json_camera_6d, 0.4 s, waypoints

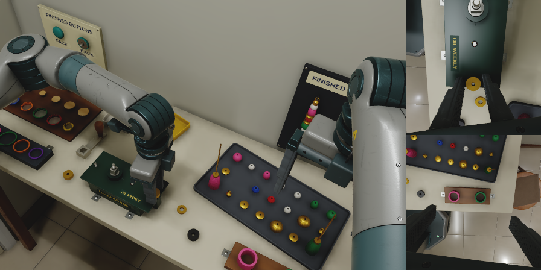R 191 118 617, -7 65 76, 83 46 -31, 128. L -115 135 882, -7 65 75, 29 -71 64, 33. Camera 822, 7 -65 -76
{"right": {"position": [0.191, 0.118, 0.617], "rotation": [0.551, -0.605, 0.575, 0.832, 0.458, -0.314], "gripper": 0.128}, "left": {"position": [-0.115, 0.135, 0.882], "rotation": [-0.955, -0.261, 0.138, 0.287, -0.711, 0.642], "gripper": 0.033}}

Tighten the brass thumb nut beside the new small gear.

{"right": {"position": [0.191, 0.118, 0.616], "rotation": [0.551, -0.605, 0.575, 0.832, 0.458, -0.315], "gripper": 0.128}, "left": {"position": [-0.115, 0.135, 0.881], "rotation": [-0.797, 0.419, -0.435, -0.600, -0.633, 0.490], "gripper": 0.033}}
